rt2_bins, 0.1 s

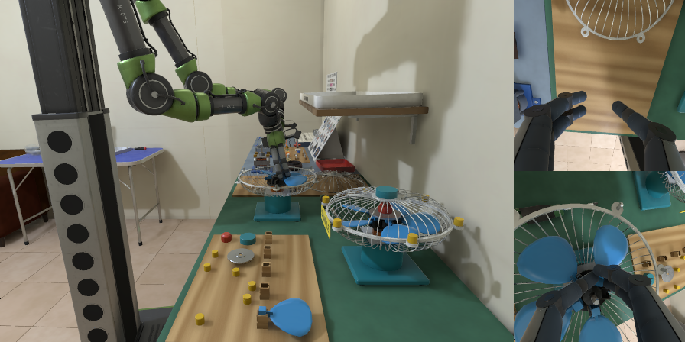R 519 -76 142, 14 -39 -91, -30 -89 34, 0, tips 0 -10 143, 12 1 144, -12 11 147. L 557 266 143, 0 0 -100, -18 -98 1, 36, tips 0 27 146, 12 -26 146, -12 -26 147. Base. Camera 335 -1019 407, 10 96 -25, 99 -11 -3

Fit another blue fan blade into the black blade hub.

0 128 131 128 128 128 155 255 128 128 128 128 128 128 128 128 128 128 128 128 128 128 128 183 128 128 128 128 128 128 128 128 128 128 128 128
